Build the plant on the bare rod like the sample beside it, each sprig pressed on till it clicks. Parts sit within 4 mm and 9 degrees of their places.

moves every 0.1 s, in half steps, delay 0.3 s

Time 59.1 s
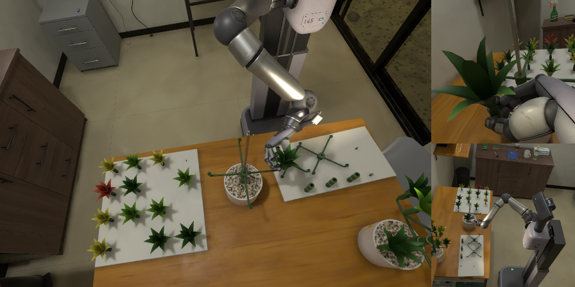C561 R537654309512553416401506490003t513531604i521544605m505551605r491536547e505594385

R501494504
R497478505t503507497i498494497m500496498
R492466506t502504499i498495498m500497499
R493468508t501499501i499499499m500501500r500499502
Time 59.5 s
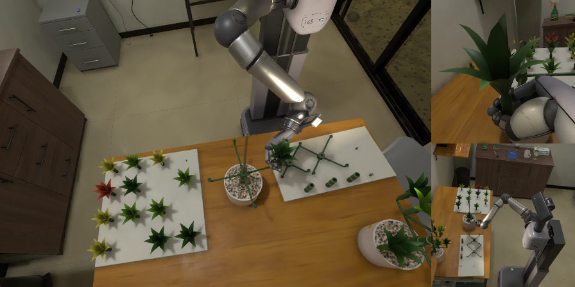C561 R537656309512553416401507490000t512540601i520542605m505545604r491536547e505594385

Rt501491503i500508501m500506501r500499505
R500494503t501486503i501511501m500508502r500499506
Rt501486503i501511501r500500506
Rt500491501i500507500m500504501r500499504
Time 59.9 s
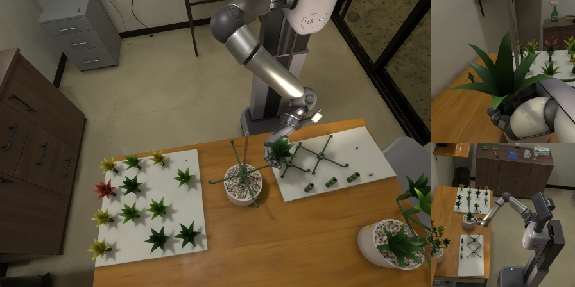C561 R536651309512553416401507490000t512538602i520543605m505547604r491535549e503592386

Rr500499503
Rt500499500
R502496506t500496500i500504500m500504500
R500492520t500491500i500509500m500509500
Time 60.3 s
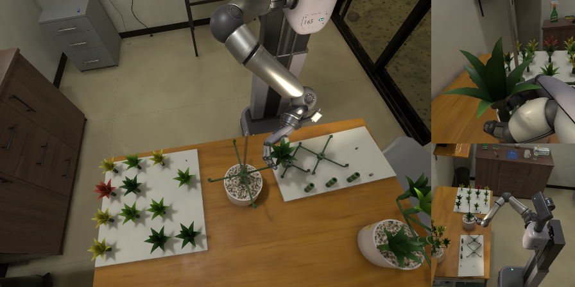C561 R536651309512553416401507490016t513525604i521553605m505553606r492534554e503592386

R503490533
R516498543499494498500
R534512550497488500500
R559528555496480501500
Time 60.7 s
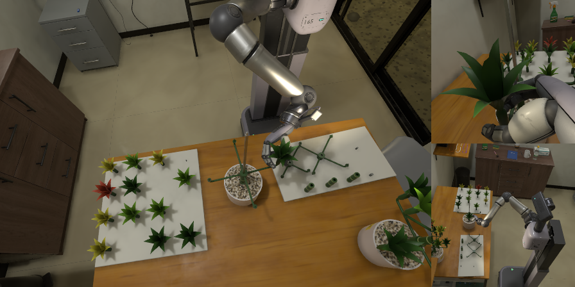C561 R536650312512553416401507489030t513518604i520561605m505561606r492534555e501591387

R577542559496476501500
R592552562493470501500
R601558561492466499500e542540469
R602560552486464498500
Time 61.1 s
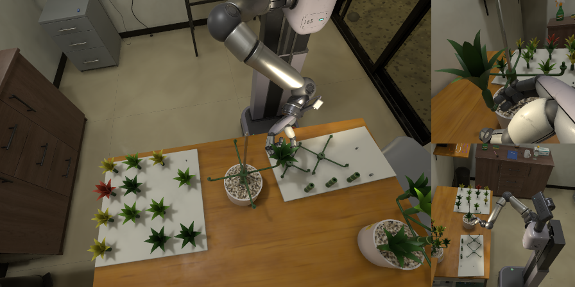C561 R544654321521552417402506480034t513516604i520563605m505563606r492534555e502592387

R602560536480464498500
R602560516476464496500
R606560498476464496500
R609562480481466495500
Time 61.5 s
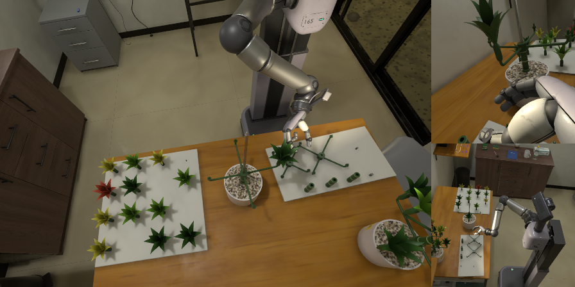C561 R562664330538545419409504460034t513516604i520563605m505563606r492534555e511600381

R612562471486466496500
R607560464492468496500
R597552465495472497500
R575540469496480498500
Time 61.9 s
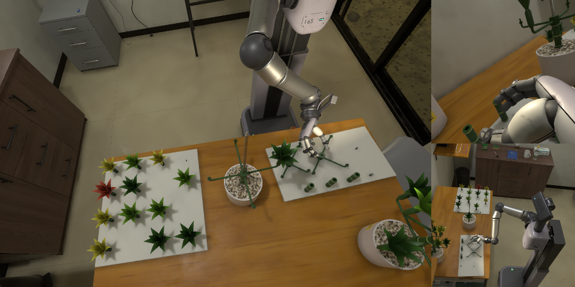C561 R582675328556534424419501441034t513516604i520563605m505563606r492534555e526610376

R553528476497486500500
R529514485
hold
hold
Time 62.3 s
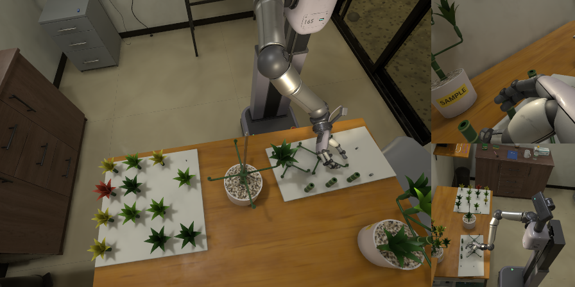C561 R596683323566531431428500431034t513516604i520563605m505563606r492534555e535616376

hold
hold
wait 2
R498500501
hold
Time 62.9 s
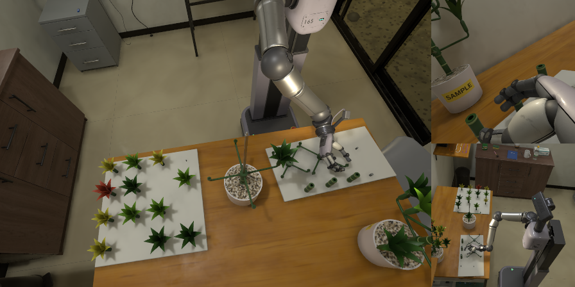C561 R598684321567531433429500429034t513516604i520563605m505563606r492534555e537618376

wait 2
R516506488
R529514475
R540518466
R538518465
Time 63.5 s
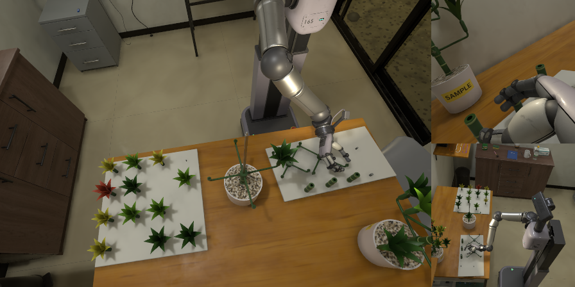C561 R598684321567531433429500429034t513516604i520563605m505563606r492534555e538618376

R533516471502500499500
R525512477
R516506488
hold
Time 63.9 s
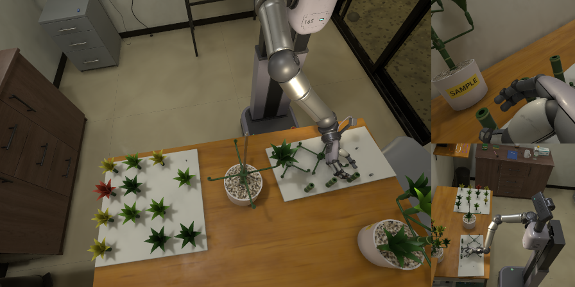C561 R605688315567531433429500429034t513516604i520563605m505563606r492534555e545623377

hold
Rt500505500i500497500m500495500
Ri500496500
Rt500505500i500496500m500494500
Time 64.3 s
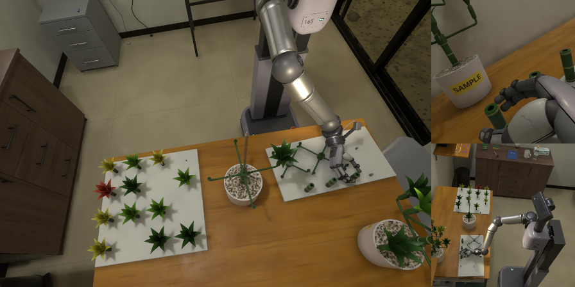C561 R606689313567531433429501429034t513516604i520563605m505563606r492534555e547624378

Rt500504500i500496500m500494499
Rt500504500i500496500m500494499
Rt500504500i500496500m500495500
Rt500504500i500496500m500496500
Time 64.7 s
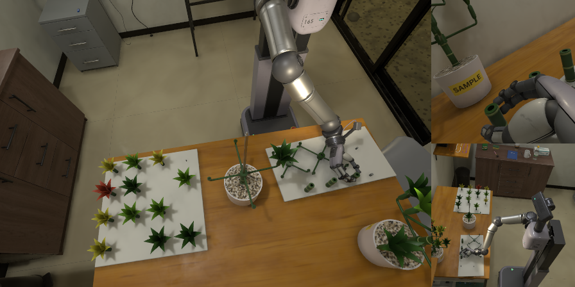C561 R607689313567531433429501429024t513521604i520558605m505556605r492534555e547624378

Rt500504500i500496500m500496500
Rt500504500i500496500m500499500
Rt500499500i500496500
Ri500496501
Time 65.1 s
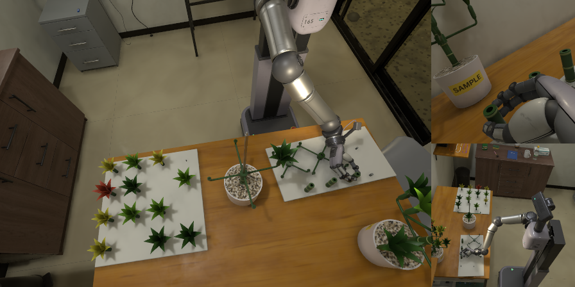C561 R606689313567531433429501429015t513525605i520553605m505552605r492534555e547624378

Rt500505499i499499500m500497499
Rt501511497i499499499m500495498r500500498
Rt501512497i499499498
R501496502i499496498m500495498r500500497
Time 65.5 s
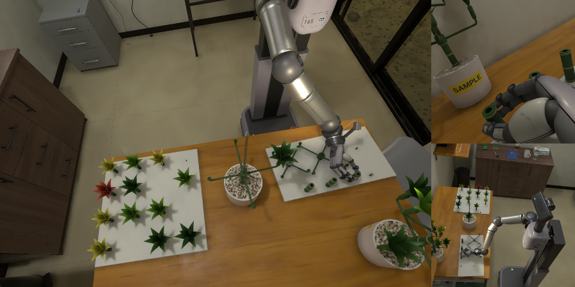C561 R606689313567531433429501429015t513523605i521551606m505552606r492534555e547624378

R501482502t500509498
R501464502t500508498m499494498r500500498
R501450502r500500498
R501448502
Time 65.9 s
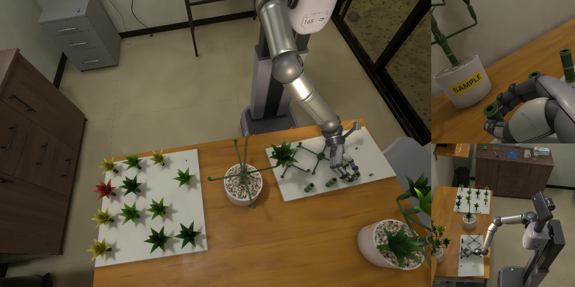C561 R606688313567531433429501429012t513527604i520552605m506551605r492534553e546624378

R501462502r500500498
R501478502
Rr500501498
hold
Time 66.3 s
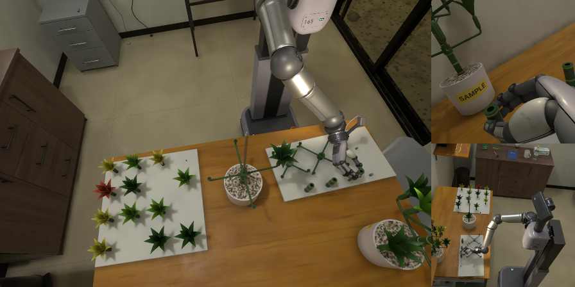C561 R607680313567531433429501429012t513526604i520552605m505551606r492534551e544617376

hold
R492480506498502501500i500496499r500501498
R482458509498506501500
R467426516500512500500
R455406520500516500500
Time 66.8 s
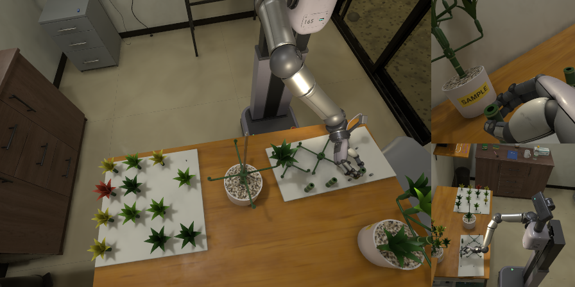C561 R606679313567531433429501429012t513526604i520552605m505551606r492535549e543616376

R443390525501520502500
R437384527501522502500e431422506
R431380526501524502500
R427382524500524500500
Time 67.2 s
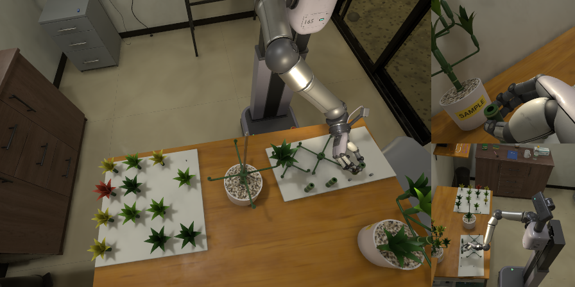C561 R600667315562531428424500435012t513526604i520552605m505551606r491535547e536605375

R424386519501524502500
R420390515501524502500
R411396506502524503500
R403402500502524503500
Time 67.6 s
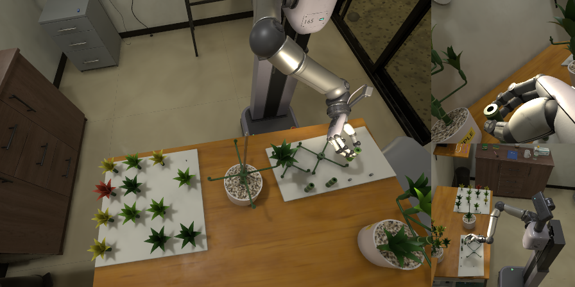C561 R587646319551532420416500446012t513526604i520551605m505551606r491535547e523592378

R398408496504524502500
R397412495503526500500
R397412492501526502500
R397412492501526502500
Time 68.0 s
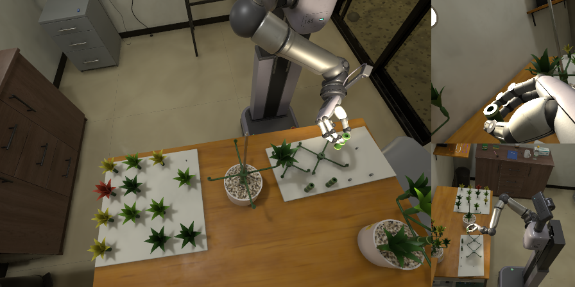C561 R573631320540534415410500457012t513526604i520551605m505551606r491535547e514584383

R397414492501524502500e438488554
R397414492500524500500
R396414490500524500500
R396412490500526500500
